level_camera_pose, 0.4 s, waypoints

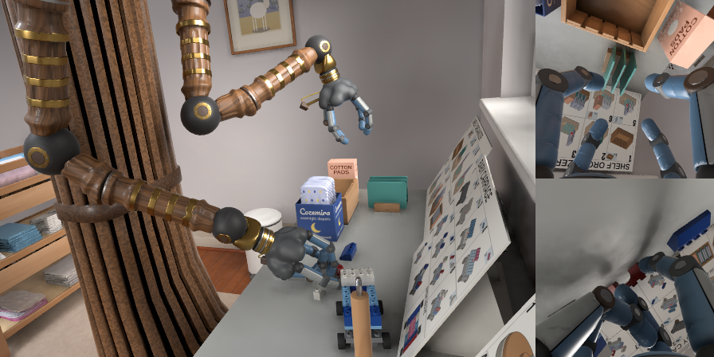R 98 506 830, 82 57 5, 57 -82 3, 0, tips 0 33 119, 39 1 182, 0 -4 157, -39 2 184. L 243 260 1256, 31 95 2, -66 20 73, 80, tips 0 50 179, 50 0 179, 0 -50 179, -50 0 179. Camera 526, -4 29 96, 99 13 0
R525627458582557505557418503000t500500500i500500500m500500500r500500500 L561565564531595502434520573080t500500500i500500500m500500500r500500500

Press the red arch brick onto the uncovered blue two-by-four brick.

R524627458582557505557418503000t500502502i490500497m500491493r511499497 L561565564532595502434520573080
